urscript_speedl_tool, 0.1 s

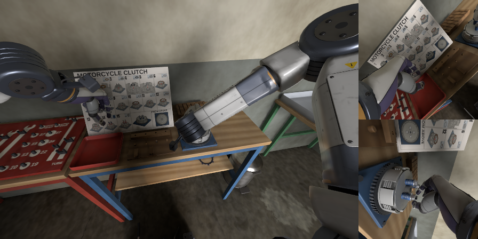R 102 375 422, 66 64 40, -47 -8 88, 11, tips 15 29 124, 15 65 125, 6 43 74, -10 40 66, -21 39 59. L -252 275 325, 0 100 0, -9 0 -100, 11, tips 15 -28 124, 15 -66 126, 7 -43 74, -10 -40 66, -22 -39 59. Base. Camera 1308, 0 65 76, 100 0 0

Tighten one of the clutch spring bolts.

speedl(in_tool([0.001, -0.002, -0.006, -0.51, 0.02, -0.45]), a=5) # right
rq_move(230) # right
set_thumb([0.005, 0.009, -0.002]) # right
set_index([0.000, 0.000, 0.000]) # right
set_middle([0.000, 0.000, 0.000]) # right
set_ring([0.000, 0.000, 0.000]) # right
set_little([0.000, 0.000, 0.000]) # right
speedl(in_tool([0.000, 0.000, 0.000, 0.00, 0.00, 0.00]), a=5) # left
rq_move(224) # left
set_thumb([0.000, 0.000, 0.000]) # left
set_index([0.000, 0.000, 0.000]) # left
set_middle([0.000, 0.000, 0.000]) # left
set_ring([0.000, 0.000, 0.000]) # left
set_little([0.000, 0.000, 0.000]) # left
set_base([0.000, 0.000, 0.00])
